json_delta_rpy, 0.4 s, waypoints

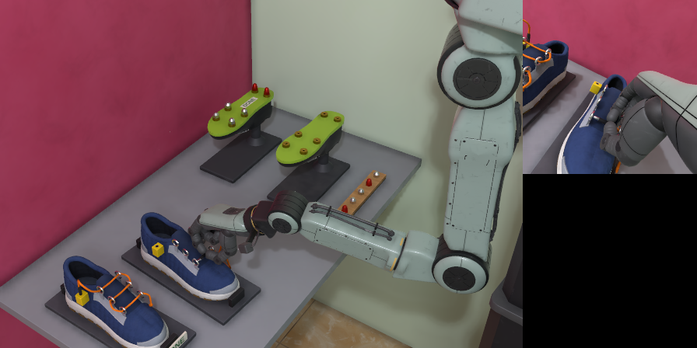R 539 169 889, 27 20 -94, 96 1 27, 0, tips 22 46 129, 25 65 131, 8 54 78, -13 51 70. Base. Camera -249 897 1928, 52 -60 -61, -76 -65 -1

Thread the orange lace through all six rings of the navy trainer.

{"arm": {"position": {"x": -0.1, "y": 15.6, "z": 0.0}, "rotation": {"roll": -0.5, "pitch": 0.1, "yaw": 0.0}, "grip": 0.01, "thumb": {"thumb_x": 1.0, "thumb_y": 5.0, "thumb_z": -3.0}, "index": {"index_x": 1.0, "index_y": -5.0, "index_z": -3.0}, "middle": {"middle_x": 0.0, "middle_y": 0.3, "middle_z": -0.2}, "ring": {"ring_x": 0.0, "ring_y": 1.0, "ring_z": -2.0}}, "base": {"forward": -0.4, "left": 0.0, "turn_left": 0.0}}
